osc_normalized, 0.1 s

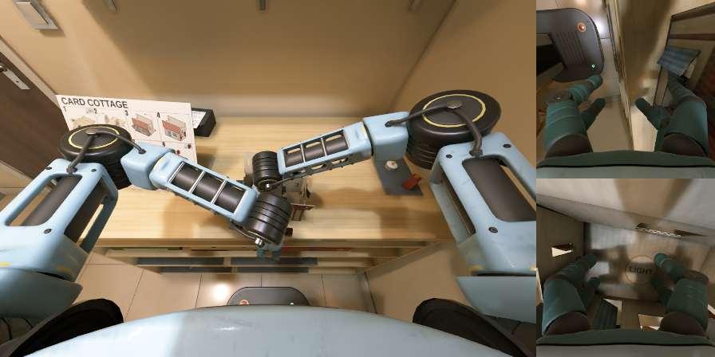R 420 4 20, 20 1 -98, 7 -100 0, 74, tips 19 -45 131, 19 45 131, -19 45 131, -19 -47 131. L 285 -7 56, 18 -2 -98, 98 -11 18, 87, tips 10 66 130, 19 -38 131, -19 -38 131, -19 23 131. Base. Head 0 54. Camera 124 0 552, 59 0 -81, 0 -100 0

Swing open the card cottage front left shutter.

[0.000, 0.000, 0.000, 0.000, 0.000, 0.000, -0.35, 0.000, 0.000, 0.000, 0.000, 0.000, 0.000, 0.000, 0.000, 0.000, 0.000, 0.006, 0.006, -0.005, 0.034, 0.008, 0.000, 0.014, -0.001, -0.58, 0.000, 0.000, 0.000, 0.000, 0.000, 0.000, 0.000, 0.000, 0.000, 0.000, 0.000, 0.000, 0.000, 0.000, 0.000, 0.000, 0.000]
